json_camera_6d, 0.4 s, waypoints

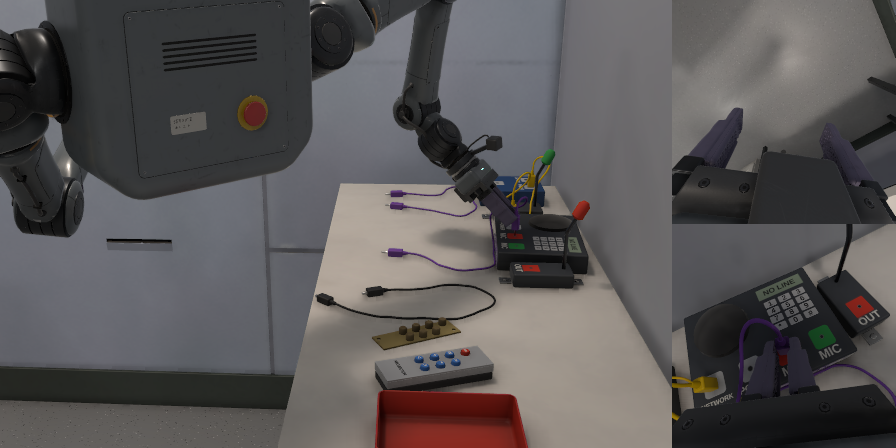R 348 -15 1627, 67 74 -3, -40 33 -85, 15. L -476 -62 1667, 1 94 35, 81 -21 55, 94. Base. Camera 1416, -1 -94 -35
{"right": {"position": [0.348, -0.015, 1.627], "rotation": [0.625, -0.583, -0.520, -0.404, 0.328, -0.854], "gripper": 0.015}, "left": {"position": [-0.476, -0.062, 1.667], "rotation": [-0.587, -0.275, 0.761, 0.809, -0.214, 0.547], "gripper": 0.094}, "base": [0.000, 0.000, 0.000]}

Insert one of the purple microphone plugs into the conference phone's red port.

{"right": {"position": [0.347, -0.010, 1.628], "rotation": [0.625, -0.583, -0.519, -0.404, 0.328, -0.854], "gripper": 0.008}, "left": {"position": [-0.476, -0.062, 1.667], "rotation": [-0.587, -0.275, 0.761, 0.809, -0.213, 0.547], "gripper": 0.094}, "base": [0.000, 0.000, 0.000]}
